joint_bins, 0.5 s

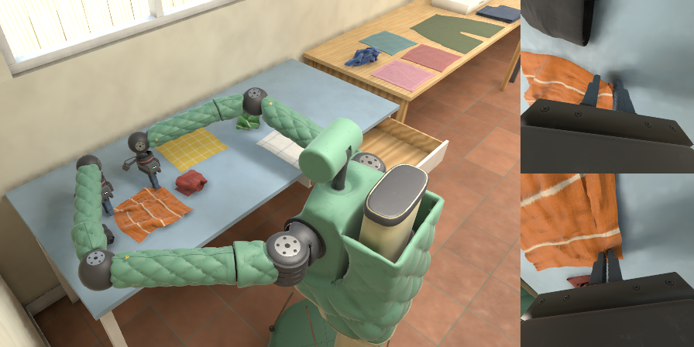R joints 102 6 -106 72 -60 85 -22, 820 161 820, -26 2 -97, 96 -12 -26, 5. L joints 94 48 -93 83 99 -103 -62, 849 375 822, -26 3 -97, 96 -12 -26, 26. Torso joints 460. Base. Camera -353 895 2031, 48 -58 -66, -78 -63 -1

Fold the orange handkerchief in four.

130 128 128 129 128 128 129 59 131 129 127 129 129 128 129 61 129 128 128 128
